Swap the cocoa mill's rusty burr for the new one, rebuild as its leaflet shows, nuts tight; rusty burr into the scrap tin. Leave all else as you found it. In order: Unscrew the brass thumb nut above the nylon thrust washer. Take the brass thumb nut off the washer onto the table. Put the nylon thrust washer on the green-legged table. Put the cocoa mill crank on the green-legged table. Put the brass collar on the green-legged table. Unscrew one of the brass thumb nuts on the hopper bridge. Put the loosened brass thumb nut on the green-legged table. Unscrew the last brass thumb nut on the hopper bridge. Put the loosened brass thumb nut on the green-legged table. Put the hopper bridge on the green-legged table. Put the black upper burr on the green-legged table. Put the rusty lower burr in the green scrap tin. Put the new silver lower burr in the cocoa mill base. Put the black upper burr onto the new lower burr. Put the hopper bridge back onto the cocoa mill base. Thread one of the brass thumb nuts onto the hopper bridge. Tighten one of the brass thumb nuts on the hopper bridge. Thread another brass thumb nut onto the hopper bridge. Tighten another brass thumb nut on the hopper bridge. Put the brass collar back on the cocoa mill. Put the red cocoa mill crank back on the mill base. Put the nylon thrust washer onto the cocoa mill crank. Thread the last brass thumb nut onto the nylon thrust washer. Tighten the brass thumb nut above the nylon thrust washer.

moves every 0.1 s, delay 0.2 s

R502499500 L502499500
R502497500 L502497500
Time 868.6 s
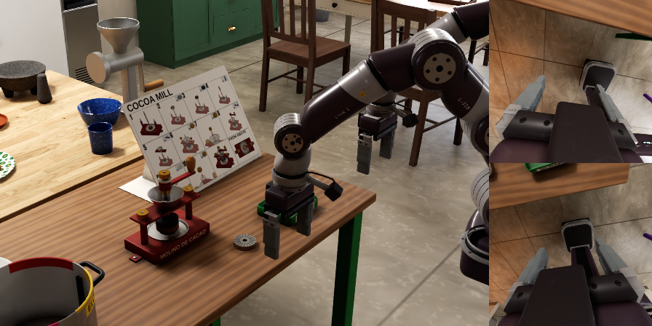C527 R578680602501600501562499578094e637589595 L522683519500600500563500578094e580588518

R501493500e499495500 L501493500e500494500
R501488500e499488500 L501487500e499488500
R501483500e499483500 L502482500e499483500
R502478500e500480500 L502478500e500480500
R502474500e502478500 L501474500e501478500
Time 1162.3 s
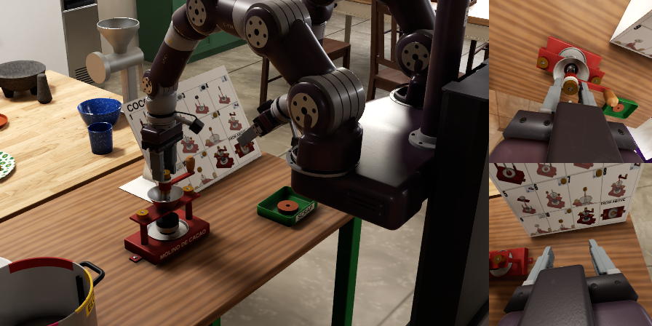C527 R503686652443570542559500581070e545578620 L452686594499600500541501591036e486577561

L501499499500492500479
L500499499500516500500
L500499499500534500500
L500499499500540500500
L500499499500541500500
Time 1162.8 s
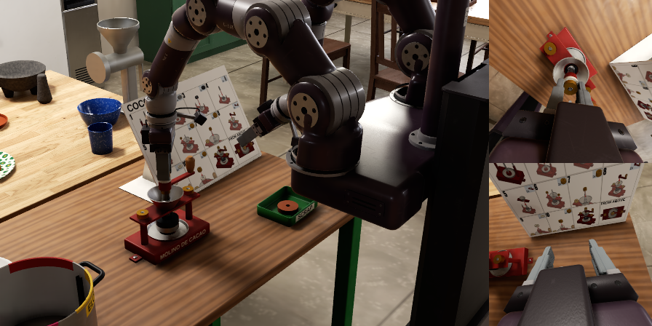C527 R503686652443570542559500581070e545578620 L452686594500600499504501600027e486577561

L500499499500541500500
L500500499500540500500
L500500499500540500500
L500500499500541500500
L500500499500541500500
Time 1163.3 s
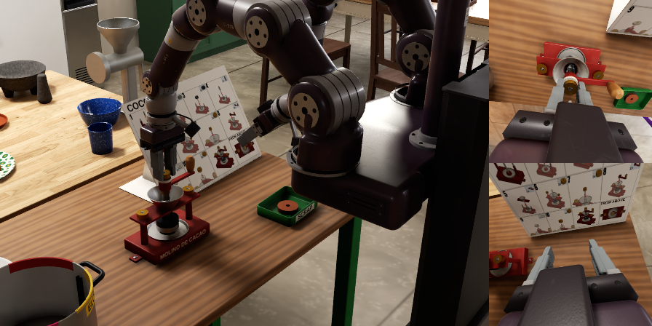C527 R503686652443570542559500581070e545578620 L452686594499600500573501568027e486577561

L500500499500541500500
L500500499500540500500
L500500499500540500500
L500499499500541500500
L500499499500541500500
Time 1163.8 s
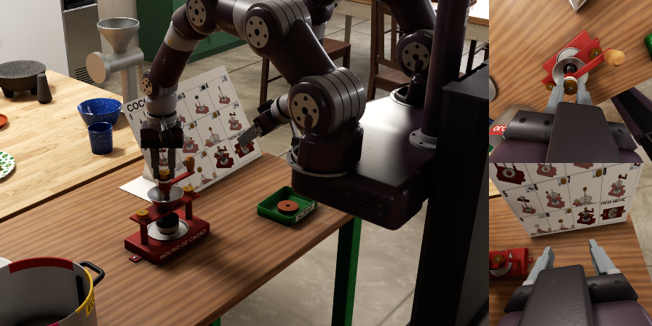C527 R503686652443570542559500581070e545578620 L452686594499600500600501496027e486577561

L501499499500541500500
L501499499500541500500
L501499499500541500500
L501499499500539500500
L501499499500529500500
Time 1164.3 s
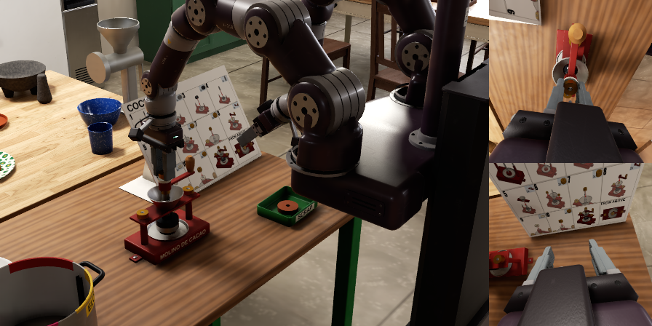C527 R503686652443570542559500581070e545578620 L452687594500600501568500427027e486577561

L501499499500500500500
hold
hold
hold
hold
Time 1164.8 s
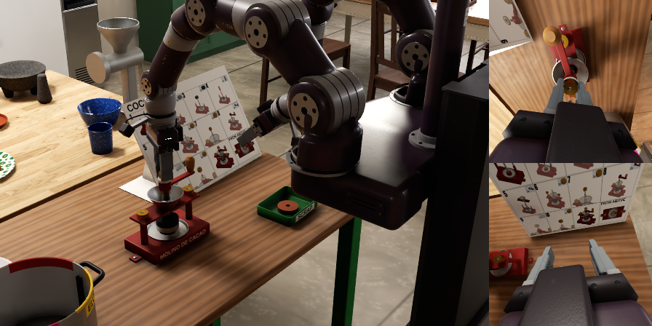C527 R503686652443570542559500581070e545578620 L452687594500600501543500410026e486577561

L501499499500500500511
hold
hold
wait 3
L501490499500496500500
L502482498500490500540
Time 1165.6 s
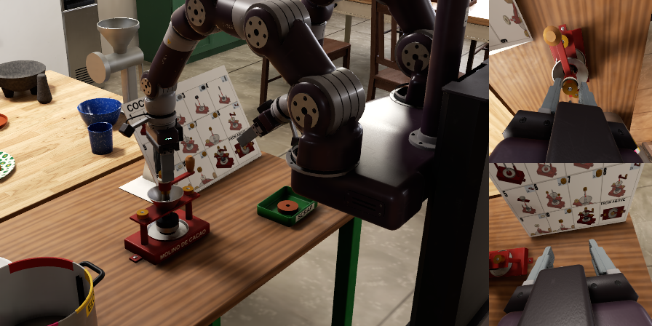C527 R503686652443570542559500581070e545578620 L452686594500600500543500410037e486577561

L508480493500473500540
L515481487500455500540
L519483483500448500524
L522486481500447500500
L523487480500447499500
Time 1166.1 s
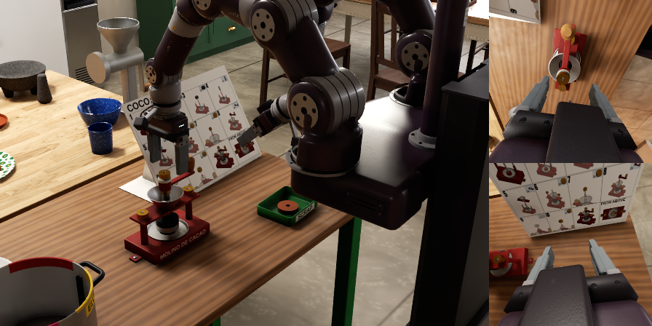C527 R503686652443570542559500581070e545578620 L456678591500600501582501443093e489569558

L524487480500446499500
L524488479499446499500
L524489479499448499500
L521490481500454499500
L518492485500462499500
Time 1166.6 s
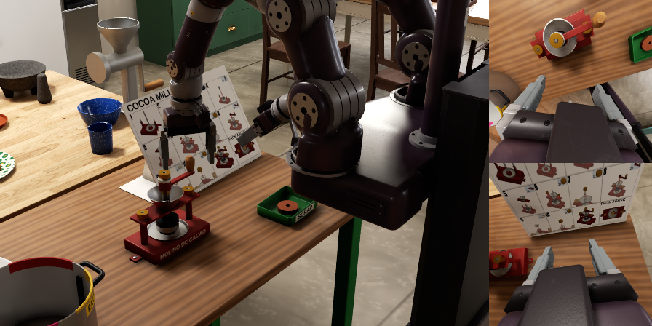C527 R503686652443570542559500581070e545578620 L469671580499600500591501541094e497557552

L511495491499478499500
L504498497499493500500
hold
hold
hold
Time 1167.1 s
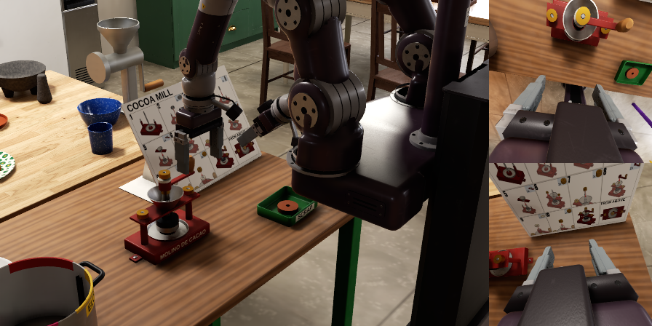C527 R503686652443570542559500581070e545578620 L475668575499600500564501577094e501552548

hold
hold
hold
hold
hold
hold
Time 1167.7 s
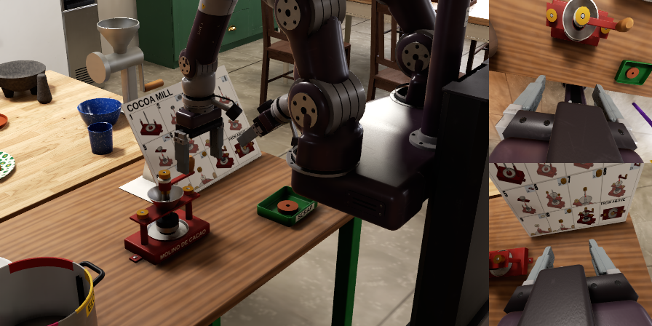C527 R503686652443570542559500581070e545578620 L475668575499600500564501577094e501552548

hold
hold
hold
hold
hold
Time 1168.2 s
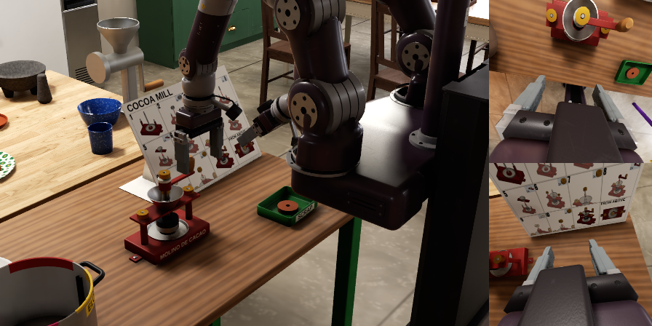C527 R503686652443570542559500581070e545578620 L475668575499600499564501577094e501552548

done
